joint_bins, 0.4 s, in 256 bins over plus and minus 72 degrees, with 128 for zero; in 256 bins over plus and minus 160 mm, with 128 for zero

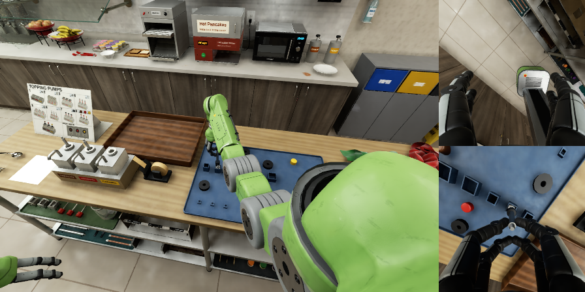R joints 20 41 19 44 134 129 38, 625 -397 140, 0 0 -100, 26 97 0, 7, tips 19 -11 147, 18 12 147, -18 6 146, -18 -5 146. L joints 17 -18 81 54 69 -158 141, 469 318 189, 0 0 -100, 0 -100 0, 126, tips 18 74 147, 18 -74 147, -18 -74 147, -18 74 147. Torso joints 836. Base. Head -35 45. Camera 101 -47 805, 58 -41 -71, -57 -82 0

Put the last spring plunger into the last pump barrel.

128 127 130 128 126 131 126 0 128 136 123 128 116 120 128 117 119 128 139 119 128 128 128 128 128 128 128 255 128 128 128 128 128 128 128 128 128 128 128 128 128 128 128 128 128 128
